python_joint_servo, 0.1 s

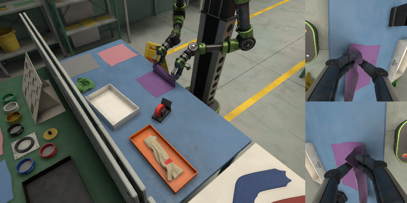R joints -42 -27 115 -63 -47 -107, 400 -95 73, 48 -2 -88, -88 5 -48, 0, tips 0 -6 146, 12 6 147, -12 5 148. L joints -38 -29 116 -62 -44 -109, 401 111 74, 48 3 -88, 88 4 48, 0, tips 0 7 147, 12 -5 147, -12 -7 147. Torso joints 698. Base. Camera 1140 888 944, -40 -57 -72, -80 60 -3
right.servo_j([-0.727, -0.473, 1.999, -1.100, -0.828, -1.865])
right.gripper.move(0.000)
right.move_thumb(0.000, -0.006, 0.146)
right.move_index(0.012, 0.006, 0.147)
right.move_middle(-0.012, 0.005, 0.148)
left.servo_j([-0.660, -0.499, 2.017, -1.073, -0.764, -1.909])
left.gripper.move(0.000)
left.move_thumb(0.000, 0.007, 0.147)
left.move_index(0.012, -0.005, 0.147)
left.move_middle(-0.012, -0.007, 0.147)
torso.move(0.698)
base.move(0.000, 0.000, 0.000)

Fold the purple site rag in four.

right.servo_j([-0.598, -0.388, 2.035, -0.761, -0.867, -2.220])
right.move_thumb(0.000, 0.014, 0.135)
right.move_index(0.012, -0.010, 0.140)
right.move_middle(-0.012, -0.011, 0.140)
left.servo_j([-0.539, -0.411, 2.047, -0.724, -0.815, -2.274])
left.move_thumb(0.000, -0.014, 0.136)
left.move_index(0.012, 0.010, 0.140)
left.move_middle(-0.012, 0.009, 0.140)
